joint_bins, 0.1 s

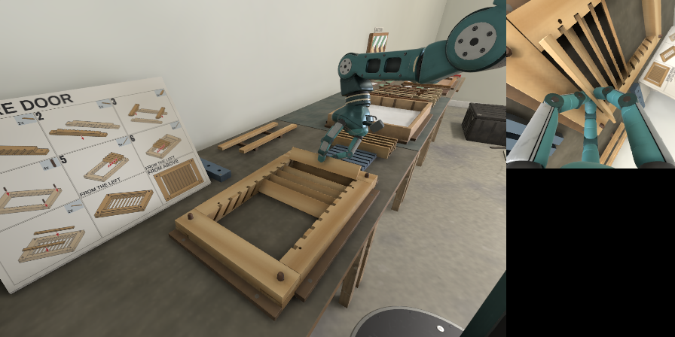R joints 52 19 65 8 -109 -52, 386 -218 62, 52 35 -78, 86 -23 46, 2, tips 0 -7 150, 12 7 153, -6 3 150. Torso joints 835. Base. Camera 475 393 357, 15 -86 -48, -99 -16 -2

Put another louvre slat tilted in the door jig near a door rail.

134 133 114 133 134 122 0 128 128 128 128 128 128 128 128 128 128 128 128 128
